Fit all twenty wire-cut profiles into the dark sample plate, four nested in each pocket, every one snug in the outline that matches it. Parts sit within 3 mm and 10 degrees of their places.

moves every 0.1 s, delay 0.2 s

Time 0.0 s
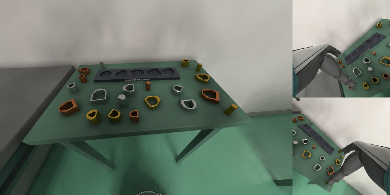C545 R545491297500600500491500600096t515488623i521606624m504606625e604488269 L467494307500600500509500400096t515512623i521394624m504394625e409482261 E494547

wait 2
R500501500 L500501500
hold
Re502498499 Le498497499
Re503496498 Le498495499
R500500500e504495498 L500500500e497495499
Re504496498 Le497495499
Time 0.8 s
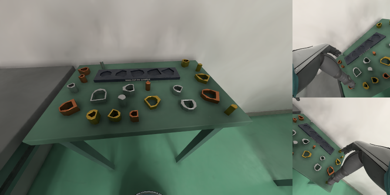C545 R544492298500600500490500600096t515488623i521606624m504606625e604488269 L467496307500600500509500400096t515512623i521394624m504394625e408482261 E494547

Re504495498 Le497494498
Re504495497 Le497494498
Re505494496 Le497493497
Re505493496 Le496492497
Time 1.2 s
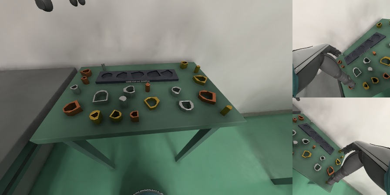C545 R544497300500600500491500600096t515488623i521606624m504606625e606491270 L467500310500600500509500400096t515512623i521394624m504394625e407484263 E494547

Re506492496 Le496491497
R500501500e506492496 L500501500e496490497
Re506491496 Le496490497
Re506490495 Le496489497
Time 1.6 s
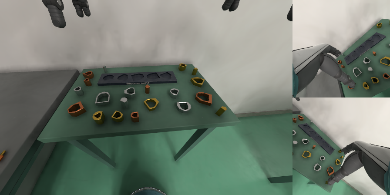C545 R544503304500600500491500600096t515488623i521606624m504606625e608493271 L466506313500600500509500400096t515512623i521394624m504394625e405486265 E494547

Re506489495 Le496488497
Re506489495 Le496488497
Re506489494 Le496487496
Re506488494 Le497487496
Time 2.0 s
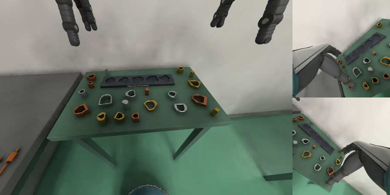C545 R544510307500600500491500600096t515488623i521606624m504606625e609497274 L466513316500600500509500400096t515512623i521394624m504394625e403490267 E494547

Re506488494 Le497487497
Re506488494 Le497487497
Re505488495 Le497487497
Re505488495 Le497487497
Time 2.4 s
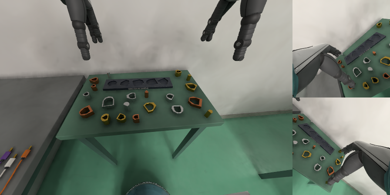C545 R543519312500600500491500600096t515488623i521606624m504606625e611501275 L465522321500600500509500400096t515512623i521394624m504394625e402493270 E494547

Re505487495 Le498487497
Re504487495 Le498487497
Re504487495 Le498487498
Re504487495 Le498487498
